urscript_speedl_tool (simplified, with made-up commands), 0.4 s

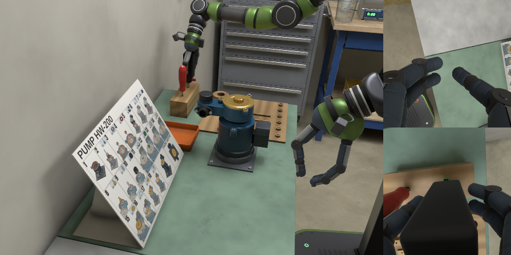R -3 593 1441, -12 99 2, 31 1 95, 53, tips 0 -36 145, 12 34 146, -12 34 146. L 234 446 570, -36 91 -23, -83 -20 51, 13, tips 0 15 145, 12 -14 147, -12 -15 147. Base. Camera 740, 1 52 85, 100 -2 0

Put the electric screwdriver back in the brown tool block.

right: speedl(in_tool([0.017, -0.001, -0.145, 0.00, 0.00, 0.00]), a=5)
right: rq_move(147)
right: set_thumb([0.000, 0.000, 0.000])
right: set_index([0.000, 0.000, 0.000])
right: set_middle([0.000, 0.000, 0.000])
left: speedl(in_tool([0.000, 0.000, 0.000, 0.00, 0.00, 0.00]), a=5)
left: rq_move(230)
left: set_thumb([0.000, 0.000, 0.000])
left: set_index([0.000, 0.000, 0.000])
left: set_middle([0.000, 0.000, 0.000])
set_base([0.000, 0.000, 0.000])
